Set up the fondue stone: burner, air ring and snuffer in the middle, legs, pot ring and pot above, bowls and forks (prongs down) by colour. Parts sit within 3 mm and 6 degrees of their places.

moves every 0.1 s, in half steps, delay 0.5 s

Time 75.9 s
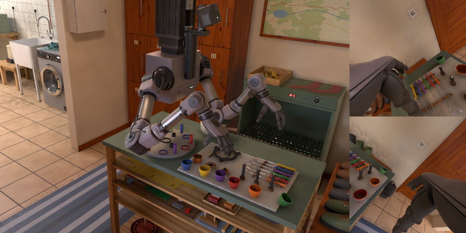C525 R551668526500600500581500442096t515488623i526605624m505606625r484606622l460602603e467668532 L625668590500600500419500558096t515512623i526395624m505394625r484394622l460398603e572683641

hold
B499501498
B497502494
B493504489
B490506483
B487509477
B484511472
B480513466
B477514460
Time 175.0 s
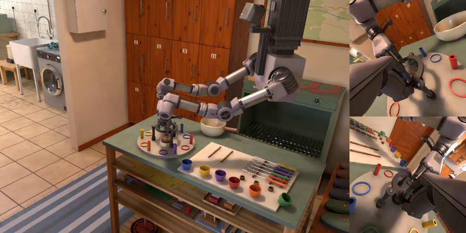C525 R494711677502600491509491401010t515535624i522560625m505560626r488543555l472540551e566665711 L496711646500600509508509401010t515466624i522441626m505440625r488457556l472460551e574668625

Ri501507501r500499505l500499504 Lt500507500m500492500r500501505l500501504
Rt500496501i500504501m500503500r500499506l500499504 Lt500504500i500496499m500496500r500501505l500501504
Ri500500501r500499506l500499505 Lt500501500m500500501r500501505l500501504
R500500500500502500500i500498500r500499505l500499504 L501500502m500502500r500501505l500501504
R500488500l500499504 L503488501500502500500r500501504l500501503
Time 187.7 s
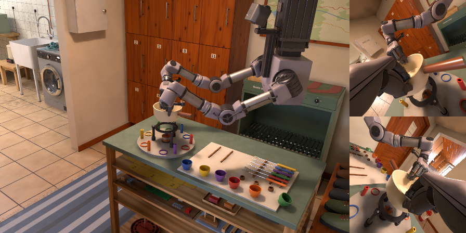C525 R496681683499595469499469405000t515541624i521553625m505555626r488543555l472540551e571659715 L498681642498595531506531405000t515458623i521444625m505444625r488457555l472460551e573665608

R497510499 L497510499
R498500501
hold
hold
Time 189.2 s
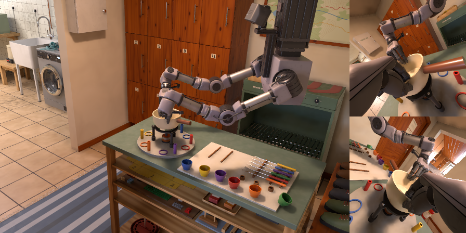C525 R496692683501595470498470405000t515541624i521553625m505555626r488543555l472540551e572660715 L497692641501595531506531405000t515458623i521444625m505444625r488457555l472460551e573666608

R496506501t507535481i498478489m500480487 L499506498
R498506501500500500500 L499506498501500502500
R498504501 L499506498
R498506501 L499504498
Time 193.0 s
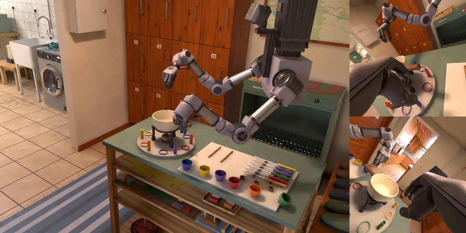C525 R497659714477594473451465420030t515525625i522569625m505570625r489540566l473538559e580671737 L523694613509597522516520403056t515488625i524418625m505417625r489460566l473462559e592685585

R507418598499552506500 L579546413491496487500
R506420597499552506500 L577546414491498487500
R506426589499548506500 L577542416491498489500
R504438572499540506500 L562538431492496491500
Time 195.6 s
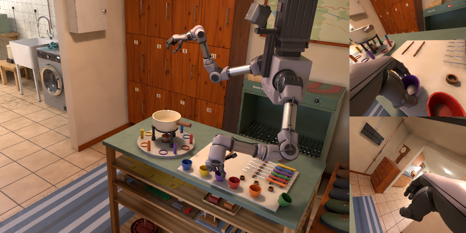C525 R499616765454589503411455492030t515525625i522569625m505570625r489540566l473538559e579655757 L565729567530595508525500403051t515487625i523421625m505421625r489460564l473462557e634684547

L479432516501494502500m500509498r500499497l500499498
L462420530502488503500
L443420544504484502500
L427428557504482502500r500499499l500499498
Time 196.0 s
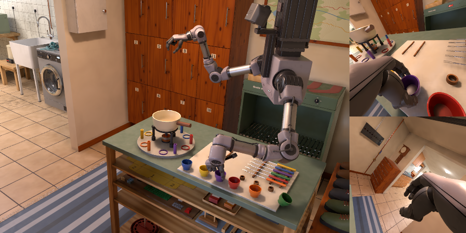C525 R499616766454589503411455492030t515525625i522569625m505570625r489540566l473538559e579655757 L565729568530595508526500403050t515487624i523422625m505422625r489460560l473462555e634683546

L418452565504482502500
L409470573504482502500
L405488578504484502500
L406496576502484503500
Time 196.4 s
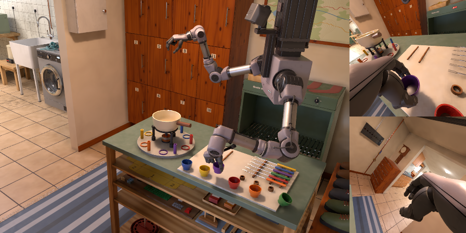C525 R499616765454589503411455492030t515525625i522569625m505570625r489540566l473538559e579655757 L559714572528595510531501405050t515487624i523422625m505422625r488459557l473461553e628680545

L406500576502484503500
L403502575502482503500
L405504574502482503500
L404508577502484503500
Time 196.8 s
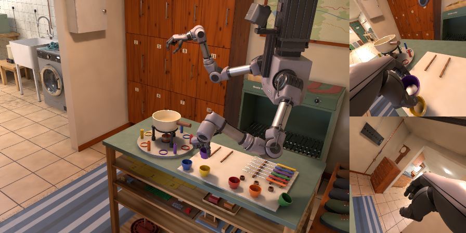C525 R499616766454589503411455492030t515525625i522569625m505570625r489540566l473538559e579655757 L540705587525595517544504410050t515487624i523422625m505422625r488458556l472461551e610687563

L409520573502484506500
L410534571502482506500
L424556559501482504500
L438568548501484504500
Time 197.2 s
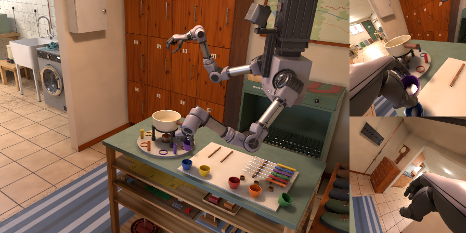C525 R499616766454589503411455492030t515525625i522569625m505570625r489540566l473538559e579655757 L519705603521595522554507416050t515487624i523422625m505422625r488458556l472461551e594686585

L459570532501488504500
L478556514
L492538503
L497518499501498502500
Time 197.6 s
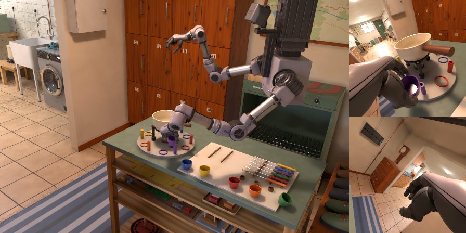C525 R499616766454589503411455492030t515525625i522569625m505570625r489540566l473538559e579655757 L500709620516595527564510424050t515487624i523422625m505422625r488458556l472461551e583679600

hold
L501502497
L502502499498500501500
hold
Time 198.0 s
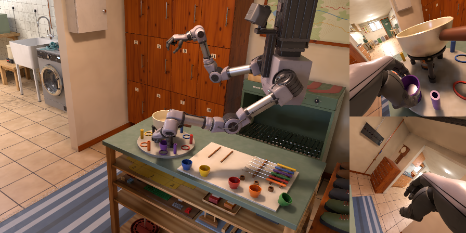C525 R499616766454589503411455492030t515525625i522569625m505570625r489540566l473538559e579655757 L492722626513595528569512428050t515487624i523422625m505422625r488458556l472461551e579675604

L500500500
hold
L500502500498500504500
L502506499496500505500
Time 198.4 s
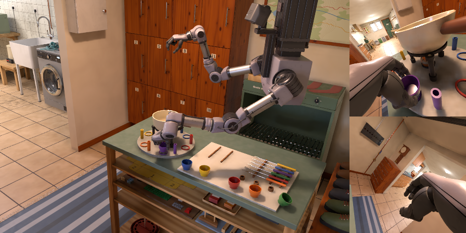C525 R499616766454589503411455492030t515525625i522569625m505570625r489540566l473538559e579655757 L491723626512595529569512429050t515487624i523422625m505422625r488458556l472461551e580676604

L503508501498500504500
L500508500
L502508499
L503506498499500498500
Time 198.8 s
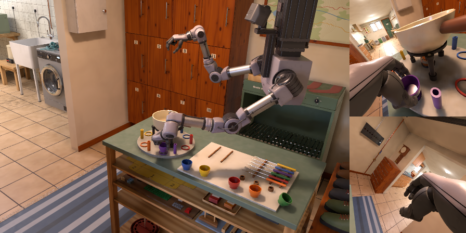C525 R499616766454589503411455492030t515525625i522569625m505570625r489540566l473538559e579655757 L491724625511596527569512429050t515487624i523422625m505422625r488458556l472461551e580676604

L500504500495500492500
L493504504491500487500
L491504504490500488500
L493504504492500491500
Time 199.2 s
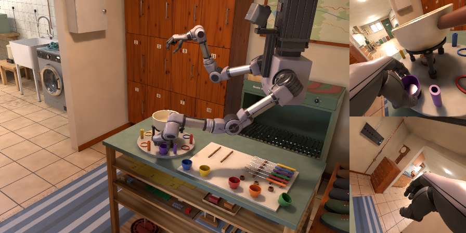C525 R499616766454589503411455492030t515525625i522569625m505570625r489540566l473538559e579655757 L492726625510596527569513429050t515487624i523422625m505422625r488458556l472461551e581678604

hold
L500500500499500498500
L500500500
hold
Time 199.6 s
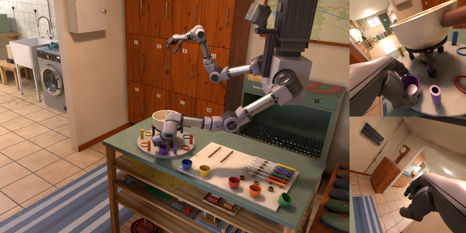C525 R499616766454589503411455492030t515525625i522569625m505570625r489540566l473538559e579655757 L491727626517596522569504428050t515487624i523422625m505422625r488458556l472461551e577672606

Lt501486499i500507499m500507499r500499500l500499500
L500500500500498500500t500495500i500502500m500502500
Lt500501500i500499500m500499500r500501500l500501500
Lr500501500l500501500
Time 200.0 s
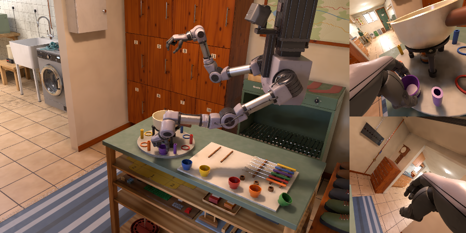C525 R499616766454589503411455492030t515525625i522569625m505570625r489540566l473538559e579655757 L491727626519596520570501428050t515487624i523422625m505422625r488458556l472461551e575670607

Li500499500m500499500
Lt500501500i500499500
Lt500503500i500497500m500497500
Lt500506500i501494500m500494500r500501503l500501502
Lt500503500m500495500r500501505l500501504
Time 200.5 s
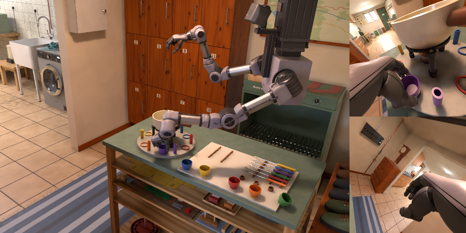C525 R499616766454589503411455492030t515525625i522569625m505570625r489540566l473538559e579655757 L491727626519596520570501429054t515489624i523420625m505420625r488458556l472461551e576670607

L500496500i500497500r500501505l500500506
L500476500r500501506l500501505
L503456493498498501500m500499500l500501504
L513458465496490501500r500500503
L526472430494478499500r500500502
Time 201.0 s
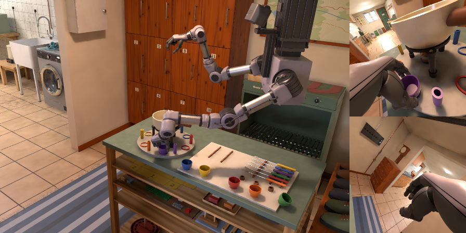C525 R499616766454589503411455492030t515525625i522569625m505570625r489540566l473538559e579655757 L491727626519596520570501429062t515493624i524415626m505415625r488459558l473461552e576670607

L538484397490468499500l500500501
L542490382487462499500
L544492378487460499500
L544494373488458500500
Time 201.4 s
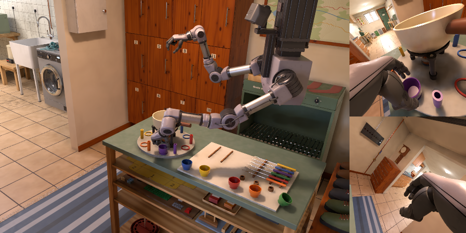C525 R499616766454589503411455492030t515525625i522569625m505570625r489540566l473538559e579655757 L491720625518596519571501430064t515493624i524414626m505414625r489460565l473463558e579674606

L545494375488460500500
L543494379487460499500
L541494383487462499500
L534494399490468499500
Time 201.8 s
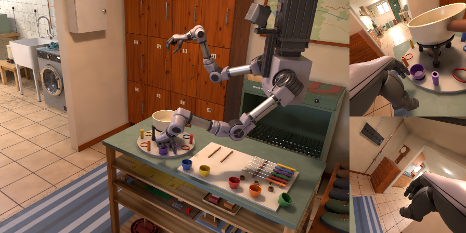C525 R499616766454589503411455492030t515525625i522569625m505570625r489540566l473538559e579655757 L499717602514598516586496450064t515493624i524414626m505413625r489460566l473463559e591687593

L526496426493476500500
L518498450496482501500
L510498475497490499500
L503500491
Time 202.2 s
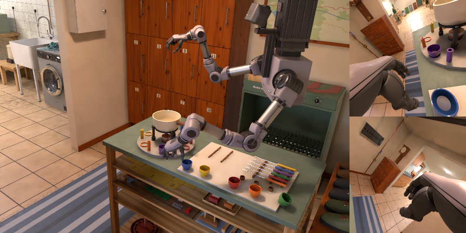C525 R499616766454589502411455492030t515525625i522569625m505570625r489540566l473538559e579655757 L509715575509599510598493479064t515493624i524414626m505413625r489460566l473463559e604691577

hold
hold
B499499500
B495495503
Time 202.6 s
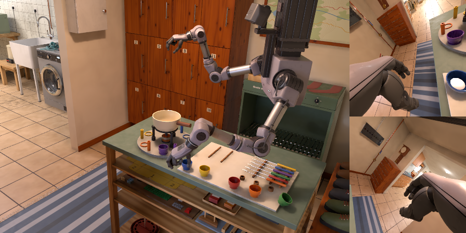C525 R499616766454589503411455492030t515525625i522569625m505570625r489540566l473538559e579655757 L514715560508599507600492497064t515493624i524414626m505413625r489460566l473463559e610691569

B488489508
B479481514
B471472520
B464465525
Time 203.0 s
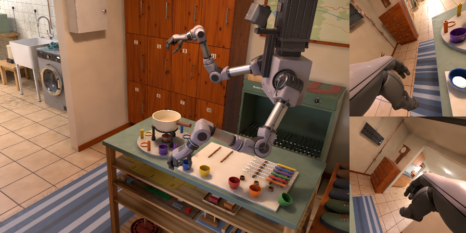C525 R499616766454589503411455492030t515525625i522569625m505570625r489540566l473538559e579655757 L514714560508599507600492497064t515493624i524414626m505413625r489460566l473463559e610690569

B460461527
B457458530
B455455532
B453454533
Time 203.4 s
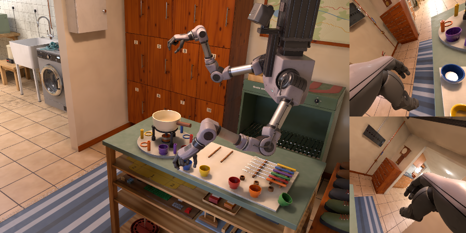C525 R503616767454589501412455489030t515525625i522569625m505570625r489540566l473538559e584655761 L527714562508599507600492501064t515493624i524414626m505413625r489460566l473463559e622690575

B454455531
B458459529
B463464526
B468469523
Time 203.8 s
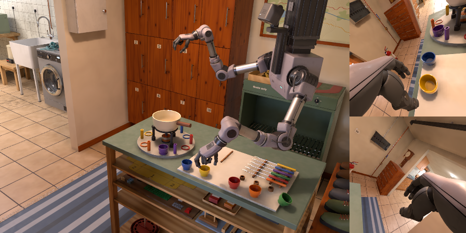C525 R513616771454589497413455481030t515525625i522569625m505570625r489540566l473538559e594655772 L555714569507599508599492510064t515493624i524414626m505413625r489460566l473463559e649690590

B475476517
B483483512
B491492506
hold
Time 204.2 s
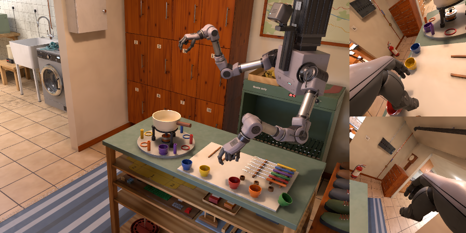C525 R523616776455589493415455473030t515525625i522569625m505570625r489540566l473538559e603655785 L583715578506599509598492519064t515493624i524414626m505413625r489460566l473463559e674690608

hold
hold
hold
L500500500
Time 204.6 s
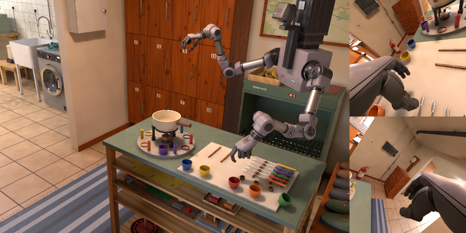C525 R527616778455589491416455470030t515525625i522569625m505570625r489540566l473538559e606655790 L594715584506599509597492522064t515493624i524414626m505413625r489460566l473463559e684691616

hold
hold
L512500482497494499500
L525500462494486499500
L542500439494478499500
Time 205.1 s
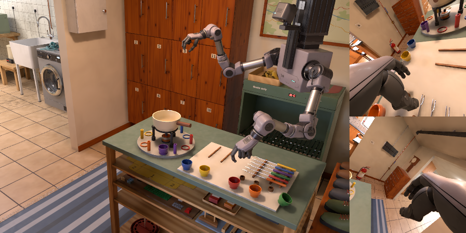C525 R527616778455589491416455470030t515525625i522569625m505570625r489540566l473538559e606655790 L594715583506599509597492522064t515493624i524414626m505413625r489460566l473463559e684690616

L551500424492472498500
L561500410489468498500
L565502405489466498500
L567502401489462498500
L566500404489464498500
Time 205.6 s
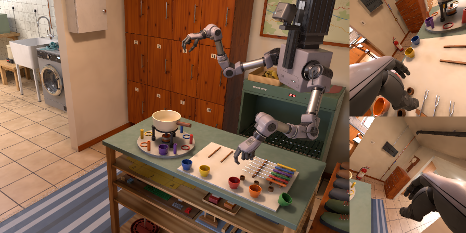C525 R527616778455589491416455470030t515525625i522569625m505570625r489540566l473538559e606655790 L599715575506600507594492532064t515493624i524414626m505413625r489460566l473463559e689689612

L567500401489464498500
L564500404489464498500
L561502410489466498500
L556504418491470497500
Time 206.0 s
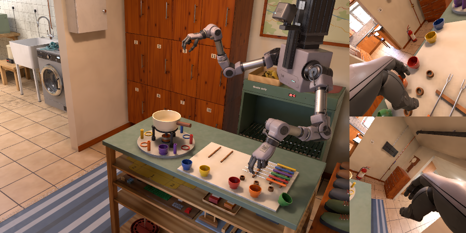C525 R527616778455589491416455470030t515525625i522569625m505570625r489540566l473538559e606655790 L613715555507600500583494556064t515493624i524414626m505413625r489460566l473463559e701684603

L544512436492476495500
L527520461494486499500
L511518483497494499500
L504510495
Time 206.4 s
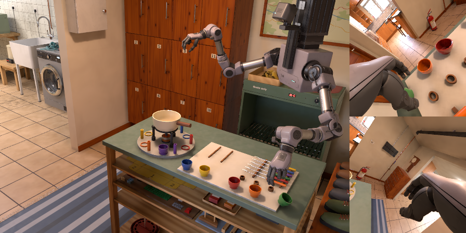C525 R527616778455589491416455470030t515525625i522569625m505570625r489540566l473538559e606655790 L627715534509599495565498576064t515493624i524414626m505413625r489460566l473463559e709678596

hold
hold
hold
hold
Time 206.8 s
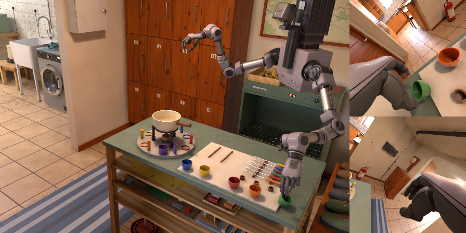C525 R527616778455589491416455470030t515525625i522569625m505570625r489540566l473538559e606655790 L634718524511599493555500583064t515493624i524414626m505413625r489460566l473463559e709677595

hold
L498500501
L497500499
hold
hold
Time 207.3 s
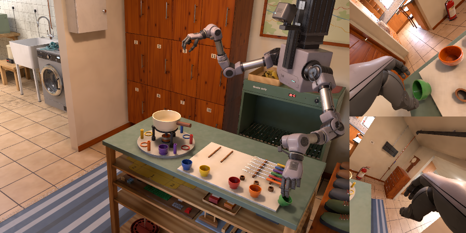C525 R527616778455589491416455470030t515525625i522569625m505570625r489540566l473538559e606655790 L634718524512599493555500583064t515493624i524414626m505413625r489460566l473463559e709677595

hold
L500514500498502501500
L500530500
L501542502500502500500
L500542500
L500538500500502500500
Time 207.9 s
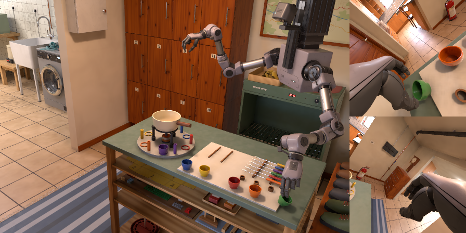C525 R527616778455589491416455470030t515525625i522569625m505570625r489540566l473538559e606655790 L634718524512599493555500583064t515493624i524414626m505413625r489460566l473463559e709677595

L500528500t500498500i500501500m500502500
L500516500t500495500i500505500m500505500
L500508500t500492500i499508500m500508500
Lt500490500i499510500m500510500
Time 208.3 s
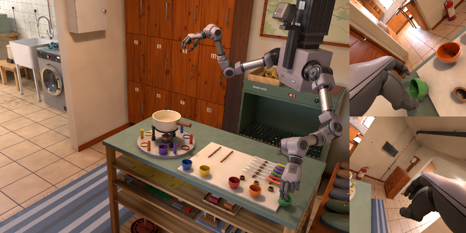C525 R527616778455589491416455470030t515525625i522569625m505570625r489540566l473538559e606655790 L634725524511599492556500583064t515493624i524414626m505413625r489460566l473463559e707680598

Lt500495500i500505500m500505500
Lt501497500i500501500m500501500
Lt501490499i500503499m500503498r500500498l500500498
Lt501483498i500507499m500507498r500500497
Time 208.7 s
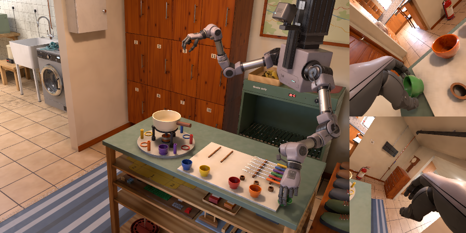C525 R527616778455589491416455470030t515525625i522569625m505570625r489540566l473538559e606655790 L634730524511599492557500582058t515490624i524417626m505417625r489460566l473463559e706682599

Lt501482498i499508499m500508498r500500497l500500497
L500498500t501482497i499510499m500510498r500500497
L500488500r500500497l500500498
L500476500r500500497l500500498
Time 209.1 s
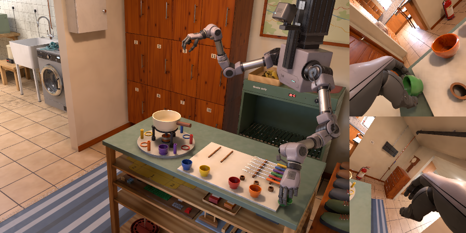C525 R527616778455589491416455470030t515525625i522569625m505570625r489540566l473538559e606655790 L634731524511599492557500582052t515488625i523420626m505421626r489460566l473463559e706682599

L499470498r500500497l500500498
L498468501
L500456500r500499497l500499498
L500440500
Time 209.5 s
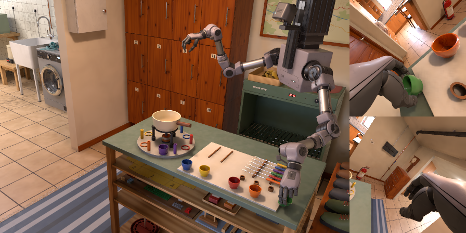C525 R527616778455589491416455470030t515525625i522569625m505570625r489540566l473538559e606655790 L634730524511599492557500582050t514486624i523421625m505421625r489460562l473463556e707681599

L500426500
L500424500r500499499l500499498
L499436498
L499454498
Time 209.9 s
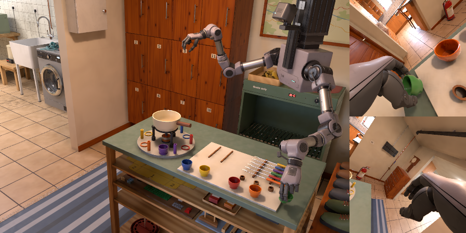C525 R527616778455589491416455470030t515525625i522569625m505570625r489540566l473538559e606655790 L634724524511599492557500582050t514486624i523421625m505421625r489460559l473463554e709678596

L500476500r500499499l500499499
hold
hold
hold
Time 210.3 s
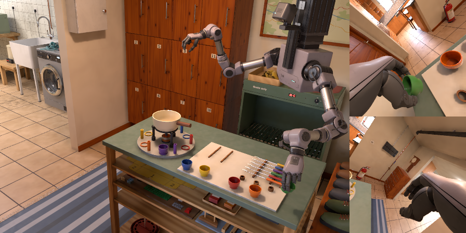C525 R527616778455589491416455470030t515525625i522569625m505570625r489540566l473538559e606655790 L634708524511599492557501582050t514486624i523421625m505421625r488459556l473461552e712671591

B502499500
B505494500
B511487500
B517480500
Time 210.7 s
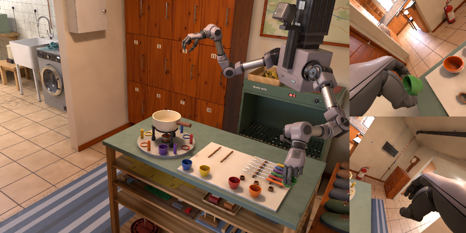C525 R527616778455589491416455470030t515525625i522569625m505570625r489540566l473538559e606655790 L634704524511599492557500582050t514486624i523421625m505421625r488457555l472460550e712670590

B522474500
B527468501
B532463501
B535459501
B538455500
